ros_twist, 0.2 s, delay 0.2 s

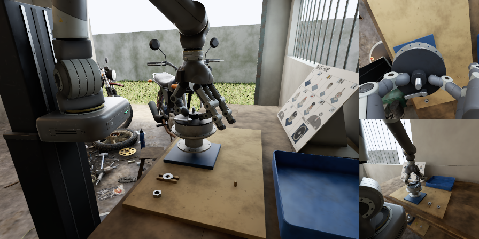R 431 -2 147, 0 0 -100, 84 -54 0, 38, tips 0 -32 158, 30 115 165, 0 30 160, -30 115 165. Camera 475 -635 361, -13 93 -33, 99 13 -3

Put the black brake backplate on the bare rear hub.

twist: {linear: {x: -0.002, y: -0.010, z: 0.114}, angular: {x: 0.00, y: 0.00, z: 0.00}}
gripper: {position: 0.037}
thumb: {thumb_x: 0.000, thumb_y: 0.000, thumb_z: 0.000}
index: {index_x: 0.000, index_y: 0.003, index_z: -0.005}
middle: {middle_x: 0.000, middle_y: -0.010, middle_z: -0.001}
ring: {ring_x: 0.000, ring_y: 0.000, ring_z: 0.000}
